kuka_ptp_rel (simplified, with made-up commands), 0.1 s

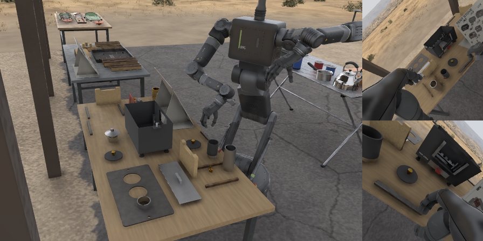R joints 38 14 -82 93 4 -97 106, 391 -35 56, 0 0 -100, 86 -51 0, 28, tips 15 25 124, 24 69 125, 6 68 125, -10 40 66, -22 39 59. L joints -36 113 39 99 125 -55 -28, 454 339 444, 0 0 -100, -70 71 0, 96, tips 15 12 123, 21 -106 124, 4 -106 125, -13 -107 122, -28 -104 102. Torso joints 381. Base. Camera 1768 763 883, -72 -53 -45, -61 79 4

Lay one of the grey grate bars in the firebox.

R: PTP_REL {A1 1.05, A2 -2.12, A3 0.84, A4 -3.91, A5 0.53, A6 1.54, A7 -1.24}
L: PTP_REL {A1 -0.02, A2 -0.03, A3 0.00, A4 -0.05, A5 0.03, A6 -0.02, A7 -0.08}
